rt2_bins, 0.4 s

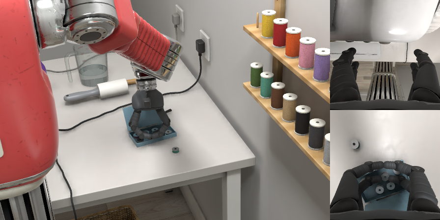R 479 -428 14, -30 7 -95, 21 98 1, 0, tips 18 -9 130, 18 4 130, -18 15 131, -18 -15 131. L 471 -7 245, 0 0 -100, 0 -100 0, 126, tips 18 74 147, 18 -74 147, -18 -74 147, -18 74 147. Camera -876 -155 878, 85 -20 -49, -27 -96 -6

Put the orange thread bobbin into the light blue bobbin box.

0 127 128 134 127 129 126 201 128 113 130 128 146 130 128 139 129 128 117 129 128 128 128 128 128 128 0 128 128 128 128 128 128 128 128 128 128 128 128
